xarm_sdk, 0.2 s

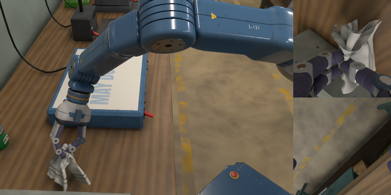R 659 -225 942, 0 0 -100, 0 100 0, 126, tips 0 -75 146, 12 74 147, -12 74 147. L 425 676 930, -17 53 -83, -35 -82 -46, 0, tips 0 7 146, 12 -5 147, -12 -5 147. Camera -88 850 1549, 55 -52 -65, -68 -73 1
right.set_servo_cartesian([658.8, -225.1, 941.6, -180.0, -0.2, -180.0])
right.set_gripper_position(850)
right.move_thumb(0.0, -74.9, 145.6)
right.move_index(11.5, 73.6, 146.7)
right.move_middle(-11.5, 73.6, 146.7)
left.set_servo_cartesian([425.4, 676.1, 930.1, -151.2, 19.0, -12.7])
left.set_gripper_position(0)
left.move_thumb(0.0, 7.2, 145.8)
left.move_index(11.5, -5.0, 147.4)
left.move_middle(-11.5, -5.0, 147.0)

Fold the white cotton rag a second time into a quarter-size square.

right.set_servo_cartesian([658.8, -225.1, 941.9, -180.0, -0.1, -180.0])
left.set_servo_cartesian([423.4, 681.3, 928.9, -146.2, 15.4, -3.9])
left.move_thumb(0.0, 1.5, 143.3)
left.move_index(11.5, 1.2, 144.7)
left.move_middle(-11.5, -0.7, 144.9)
